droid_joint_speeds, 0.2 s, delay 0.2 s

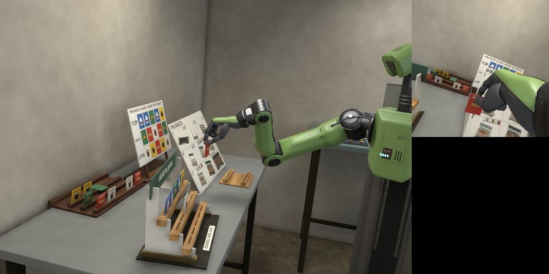R joints 37 50 110 -110 61, 515 -519 220, 33 -27 -91, 22 -91 35, 0, tips 20 50 120, 21 61 126, 5 35 76, -9 33 67. Torso joints 567. Base. Camera 1489 333 552, -72 -65 -23, -68 73 7

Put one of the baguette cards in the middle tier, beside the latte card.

[0.00, 0.01, 0.03, -0.02, 0.01, 1.00, 0.000, 0.000, 0.000, 0.000, 0.000, 0.000, 0.000, 0.000, 0.000, 0.000, 0.000, 0.000, 0.000, 0.264, 0.010, 0.44]
